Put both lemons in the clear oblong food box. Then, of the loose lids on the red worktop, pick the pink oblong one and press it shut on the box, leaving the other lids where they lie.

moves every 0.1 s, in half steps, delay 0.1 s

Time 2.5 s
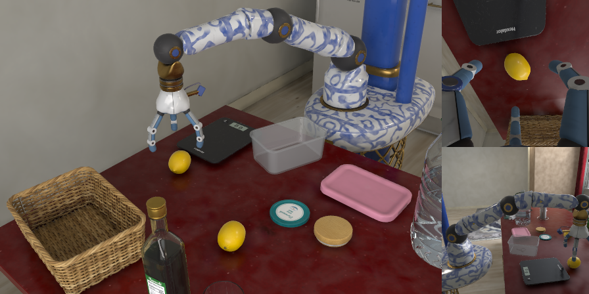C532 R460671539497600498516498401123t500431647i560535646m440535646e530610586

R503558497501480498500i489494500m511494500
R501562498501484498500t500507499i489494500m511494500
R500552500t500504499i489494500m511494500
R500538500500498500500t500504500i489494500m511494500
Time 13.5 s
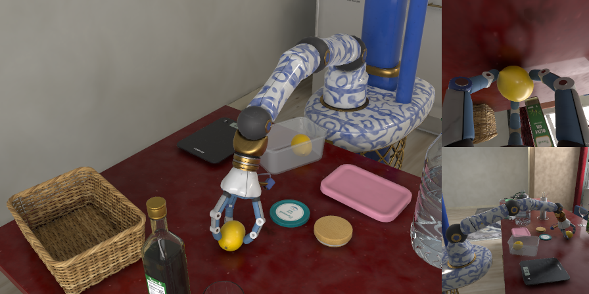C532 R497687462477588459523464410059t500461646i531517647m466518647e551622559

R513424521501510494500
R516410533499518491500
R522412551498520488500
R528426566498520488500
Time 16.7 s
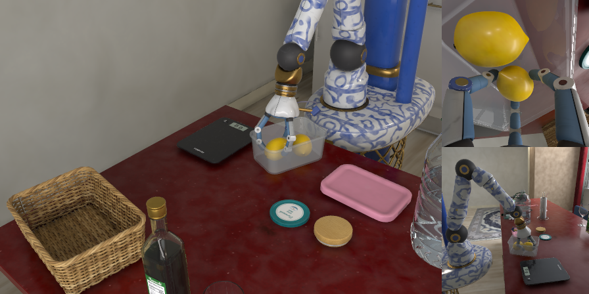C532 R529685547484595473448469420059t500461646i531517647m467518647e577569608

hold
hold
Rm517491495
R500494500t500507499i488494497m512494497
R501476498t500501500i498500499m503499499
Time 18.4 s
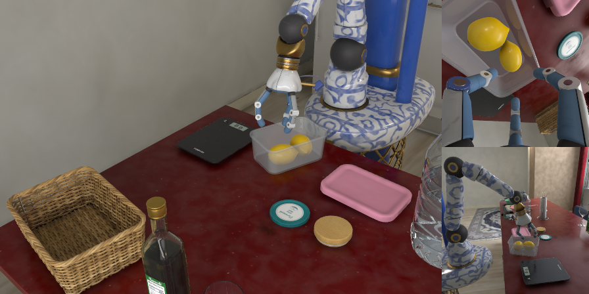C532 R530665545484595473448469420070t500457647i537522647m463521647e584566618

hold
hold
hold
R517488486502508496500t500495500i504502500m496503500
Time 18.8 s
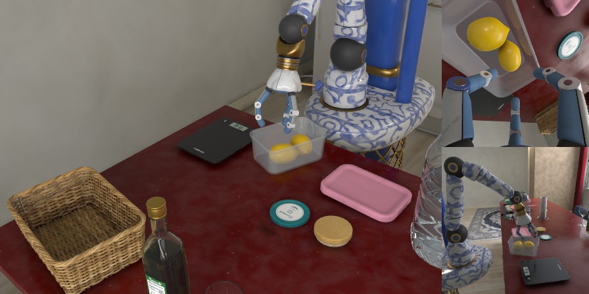C532 R530665545484595473448469420070t500457647i537522647m463521647e584566618

R538478468503516493500t500489500i509505500m491505500
R561482450507522490500t500485500i513507500m487508500
R576492435510528487500t500483500i515509500m485509500
R581498428510530487500t500483500i516509500m484509500
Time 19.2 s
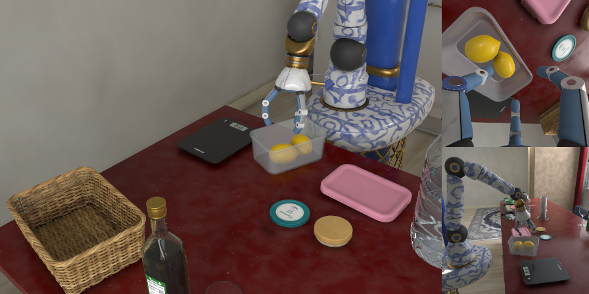C532 R538662539486596478438474426089t500447647i545526647m455526647e585566615

R583500429509530489500t500484500i516509499m484509499
R582500431508530491500t500483499i516509499m484509499
R583500429510532491500t500489500
R580502430510532491500t500494500e514526428
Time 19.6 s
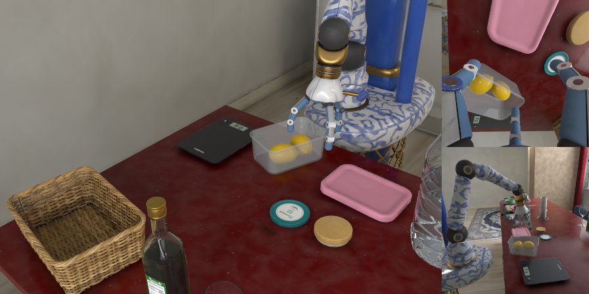C532 R556661523490599489421485441135t500425647i565538647m435538647e584569603

R579508432510530491500t500498500
R568534442509530493500
R549560456509528493500
R527566477507520494500
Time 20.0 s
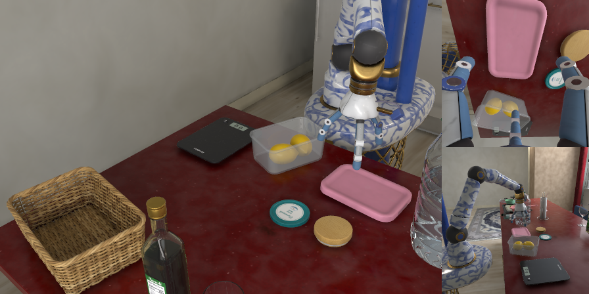C532 R573665509494600500408494461142t500418646i571541646m429541646e587576586

R508556492501510498500
R499532502498504499500
hold
R500500500500500500500
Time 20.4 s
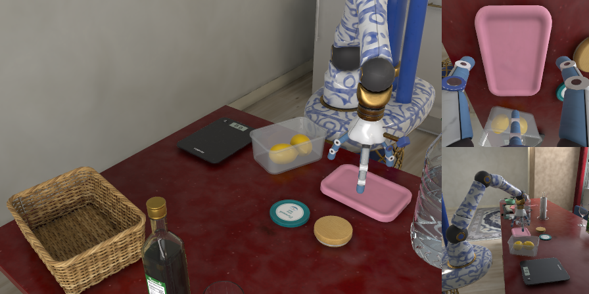C532 R577677506496600503405497470142t500418646i571541646m429541646e587581578

hold
hold
hold
Rt500495498i504502498m496502498
Rt500486492i512507493m488507493
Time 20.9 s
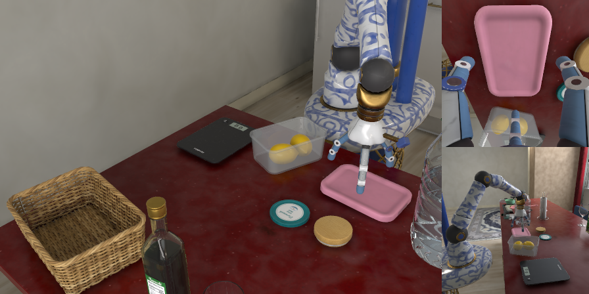C532 R577677506496600503405497470142t500418646i571541646m429541646e587581578

Rt500478486i520512487m480511487
Rt500479484i520512485m480511485
Rt500487488i513508488m486508488
hold
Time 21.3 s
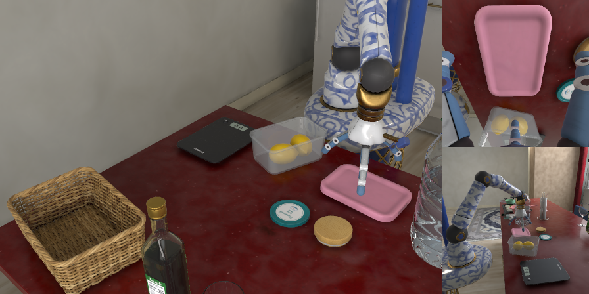C532 R577677506496600503405497470142t500394631i591553633m409552633e587581578

hold
hold
R498522504t500503503i497498502m503499502
R498544506501498498500t500506506i495497504m508495506
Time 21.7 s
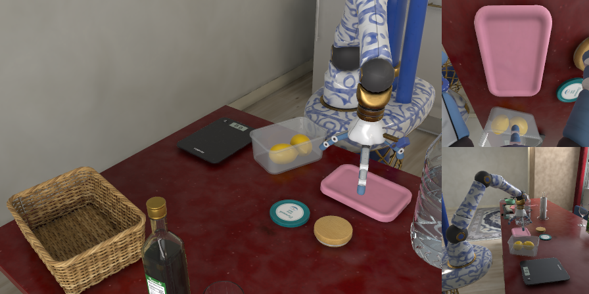C532 R577677506496600503405497470142t500392627i594554630m404555629e587581578

R498550504t500505505i495497503m510494507
R498550504t500506505i495497503m505497503
R501544503t500505504i496497503m503498502
R500532500t500505503i497498502m503499502
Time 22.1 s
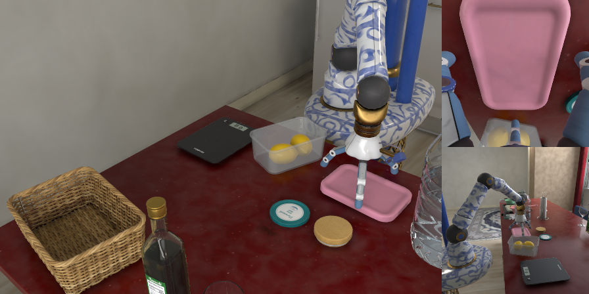C532 R576688507497600504405498469142t500399634i587551634m413550635e586584575

R500518500t500502501m501499501
hold
hold
hold
Rt500504503i496498503m505498504
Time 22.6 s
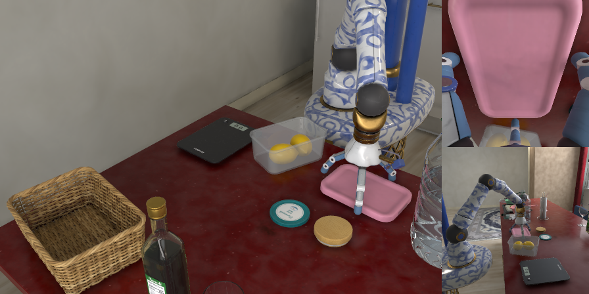C532 R577692507497600504405498469142t500402636i585549636m415549636e586585573

Rt500510507i492495507m510495508
Rt500511507i491495507m511494508
Rt500510507i491495507m511494507
Rt500503502i498499502m505497503
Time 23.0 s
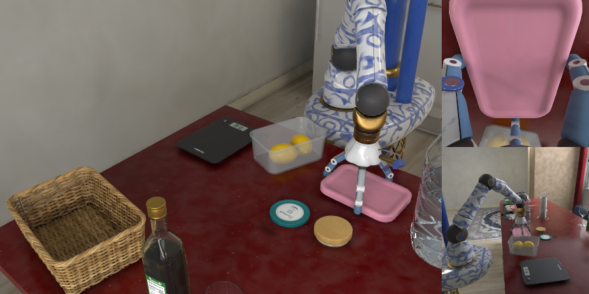C532 R577692507497600504405498469142t500411642i578545642m424544643e586585573

Rt500499498i497498501
Rt500504501i490493505m509495504
Rt500510504i483489507m516491506
Rt500512505i483489507m518490506
Rm516491505
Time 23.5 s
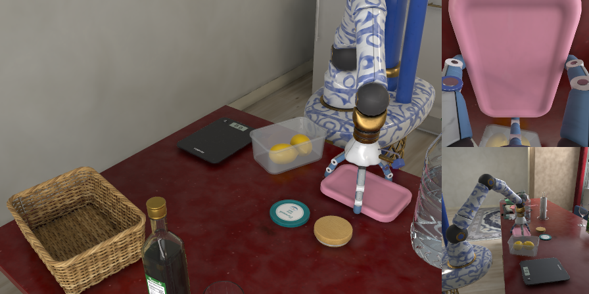C532 R576692507497600504405498469142t500412642i576544643m427542645e586585573

Rm514492505
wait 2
R500478500
R500452500502498501500
R496434505502486501500t500512504i485489506
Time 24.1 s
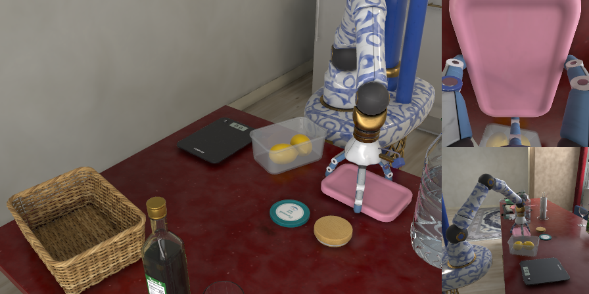C532 R577690507497600504405498469142t500412643i576544643m428541645e586584574

R492428508501474498500
R482428516499468497500
R472434525501464498500
R461448535501464498500
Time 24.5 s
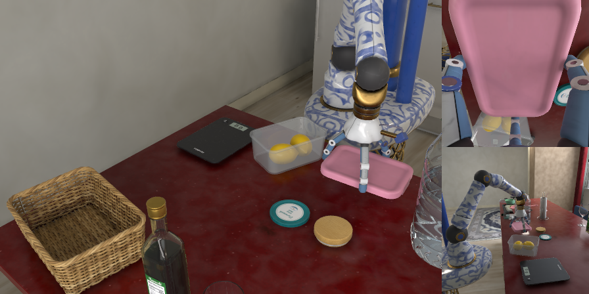C532 R575675509497600503411499454142t500412642i576544643m428541645e585579581

R451466542501464498500t501512504i486488506m513492504
R447480547501464498500
R445490548501464498500
R442498549501464498500t501513505m511493504
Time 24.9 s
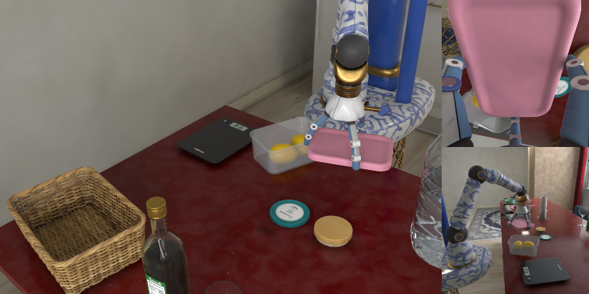C532 R565666518498600502428500430142t500412642i576543643m429541645e582574591

R441502551501464498500
R443502552501464498500
R445500553500464500500
R443502552500464500500
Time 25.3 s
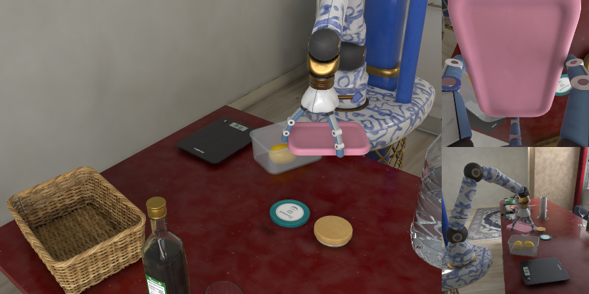C532 R552666529499600501450501413142t500412642i577543643m428541645e578571598

R444502550501464498500t501514505i486488506
R444502550501464498500t501514505m510493504
R446502549500464500500t501514505
R455500539500470500500t502514505
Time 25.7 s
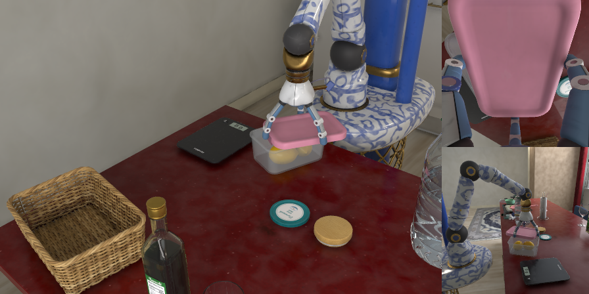C532 R539667540500600500477501403142t500412642i577543643m428541645e576570604

R466500529500480500500t502514505
R483500514500490500500t502514505
R496500505t502514505
Rt502514505
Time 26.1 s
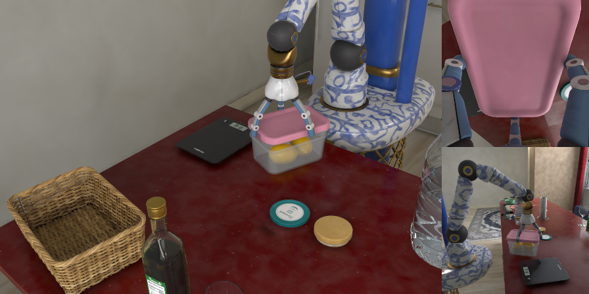C532 R532667547501600500493500400142t500412642i577543643m428540645e575569606

Rt502514505m510494504
R500500500t502514505i486487506m509494504
R501508503493498501500t502514505
R500518504488498502500t502514505
R502520505491500501500t502514505
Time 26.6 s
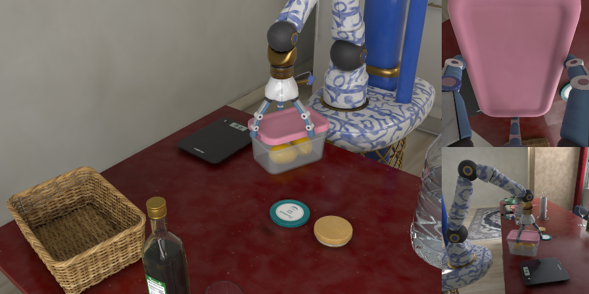C532 R532668547500600498494498400142t500412642i577543643m428541645e575569607

R502518501493500501500t502514505m509494504
R502510494t502514505
R503506493t502514505m509494504
R499506491t502514505
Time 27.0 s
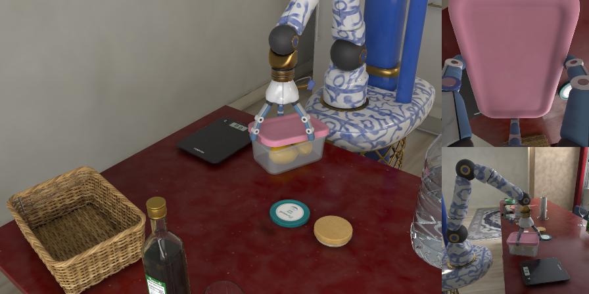C532 R532671547499600492494492401142t500412642i576543643m427541645e576569608

R494504493501500498500t502515505m508494503
R493506495505500498500t502515505
R495510496510500498500t502515505m508495503
R498512495510500498500t502514505
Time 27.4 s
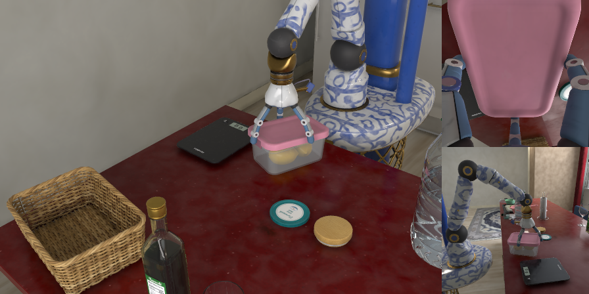C532 R532673546500600494494494400142t500412642i577543643m428540645e574570606

R501510498507500499500t502515505m507495503
R500506500504500500500t502515505
R500502500t502515505
Rt502515505
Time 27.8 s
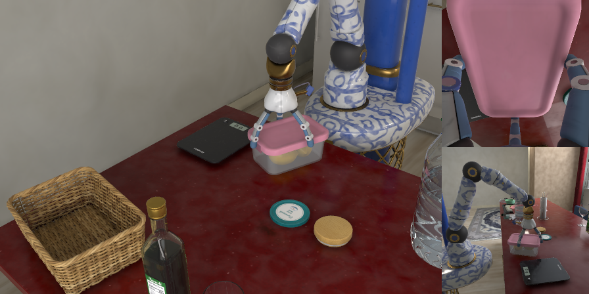C532 R531675545501600500494500400142t500412642i577543643m428540645e572571602

Rt502515505
Rt502515505
Rt502511504i489490505m505496502
R500500500t501504502i496497502m502499501
R500498500t500499500i501500500m499500500
Rt500499499i501500499m499500500
R500494500t500499499i501501499m499501500
R500478500t500499499i502501499m499501500
R500464500t500495497i505503496m495503497
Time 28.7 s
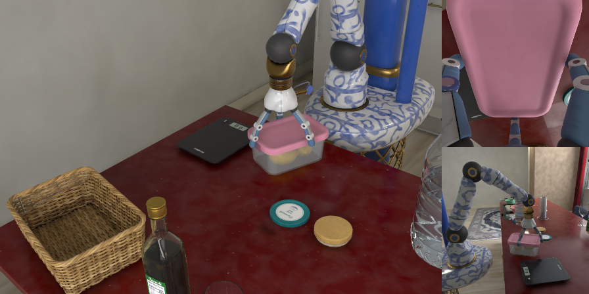C532 R531674545501600500494500400142t500409640i579544641m425542644e572571603

R500460500t500493495i508505493m490506492
R500466500t500496497i505504495m492506493
R500480500i502502499m495504496
Rt500500501i498500502
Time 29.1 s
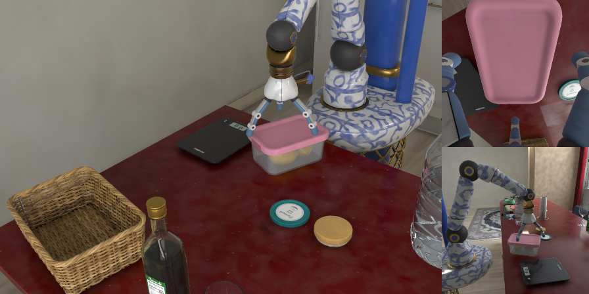C532 R532666545501600500494500400142t500403636i585548636m417547638e574570605

hold
hold
Rt500503502i497498502m504498503
R501502503t500508506i492496506m509495507
R501504503499500502500t500513508i489494508m512493508
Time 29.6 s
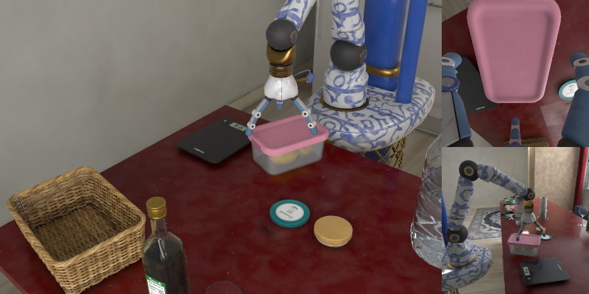C532 R531666545501600500494500400142t500404638i583548638m417548638e574570605

R502506501t500512507i490494507m512493506
Rt500510504i489494505m512493504
R502504501t500507502i489494502
R501504503t500506500i491495500m505497500
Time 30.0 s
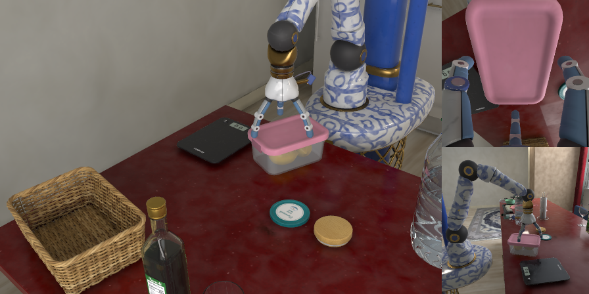C532 R532667545500600500494500400142t500418646i571541646m431540646e574570606

R501504503t500505500i497498500m504498500
R500504500t500506500i497498500m504498500
R500506500t500501500m502499500
R502506501t500503501i490494501m508495501
